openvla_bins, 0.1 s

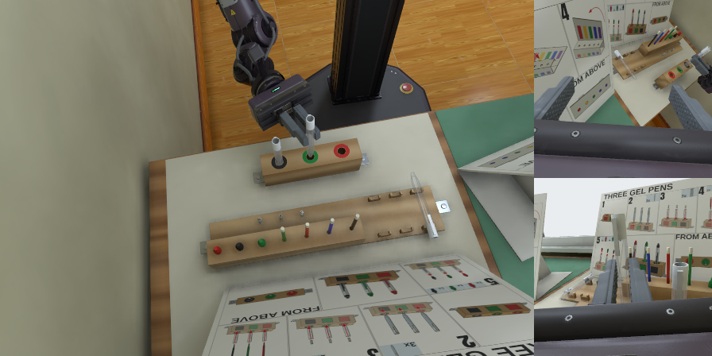R 72 -74 640, 48 70 -53, -86 50 -12, 13. L 477 -195 501, -55 79 27, -82 -57 -1, 110. Base. Camera 1426, -11 -40 -91

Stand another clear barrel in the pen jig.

129 131 133 128 128 128 0 128 128 128 128 128 128 255 128 128 128
